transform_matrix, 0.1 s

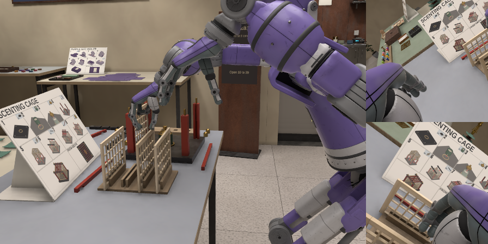R 555 169 188, 1 0 -100, 100 0 1, 25, tips 15 27 125, 24 66 126, 7 67 125, -10 41 65. L 368 440 326, 0 0 -100, -100 0 0, 96, tips 15 12 123, 21 -106 124, 4 -106 125, -13 -107 122. Base. Camera 246 1229 481, 17 -95 -25, -99 -17 -2
right matrix: 0.000 1.000 0.005 0.555 1.000 0.000 -0.001 0.169 -0.001 0.005 -1.000 0.188; gripper: 0.025; thumb: 0.015 0.027 0.125; index: 0.024 0.066 0.126; middle: 0.007 0.067 0.125; ring: -0.010 0.041 0.065
left matrix: 0.000 -1.000 0.000 0.368 -1.000 0.000 0.000 0.440 0.000 0.000 -1.000 0.326; gripper: 0.096; thumb: 0.015 0.012 0.123; index: 0.021 -0.106 0.124; middle: 0.004 -0.106 0.125; ring: -0.013 -0.107 0.122
base: 0.000 0.000 0.000

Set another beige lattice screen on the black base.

right matrix: 0.000 1.000 0.005 0.555 1.000 0.000 -0.001 0.169 -0.001 0.005 -1.000 0.184; thumb: 0.015 0.026 0.125; index: 0.024 0.067 0.126; ring: -0.010 0.041 0.066
left matrix: -0.001 -1.000 0.000 0.368 -1.000 0.001 0.000 0.440 0.000 0.000 -1.000 0.325
